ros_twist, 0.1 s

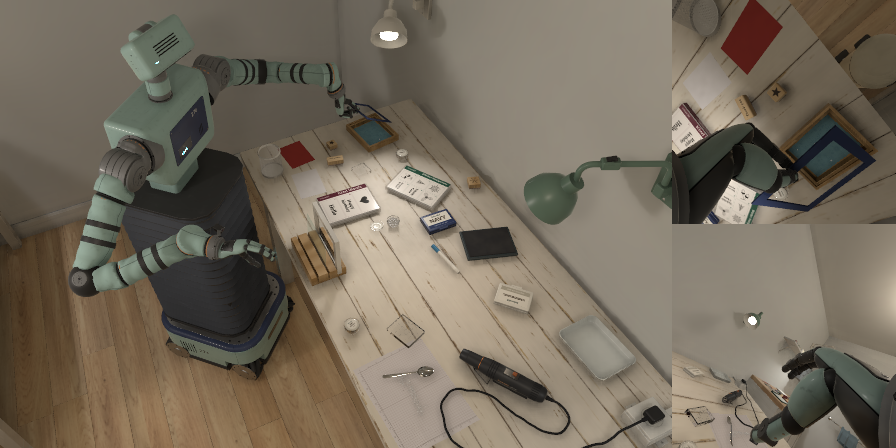R 459 -295 272, 76 13 -64, 65 -6 76, 73, tips 13 -3 104, 18 82 105, 3 82 106. L 416 530 149, 60 59 -54, 18 55 81, 0, tips 11 -33 104, 14 -43 105, 5 -37 57. Base. Camera 1047 -1110 1462, -28 61 -74, 93 36 -6

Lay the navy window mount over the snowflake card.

right_twist: {linear: {x: 0.000, y: 0.000, z: 0.000}, angular: {x: 0.00, y: 0.00, z: 0.00}}
right_gripper: {position: 0.073}
right_thumb: {thumb_x: 0.000, thumb_y: 0.000, thumb_z: 0.000}
right_index: {index_x: 0.000, index_y: 0.000, index_z: 0.000}
right_middle: {middle_x: 0.000, middle_y: 0.000, middle_z: 0.000}
left_twist: {linear: {x: -0.001, y: 0.043, z: -0.087}, angular: {x: 0.04, y: 0.01, z: -0.07}}
left_gripper: {position: 0.001}
left_thumb: {thumb_x: 0.000, thumb_y: 0.000, thumb_z: 0.000}
left_index: {index_x: 0.000, index_y: 0.000, index_z: 0.000}
left_middle: {middle_x: 0.000, middle_y: 0.000, middle_z: 0.000}
cmd_vel: {linear: {x: 0.000, y: 0.000}, angular: {z: 0.00}}
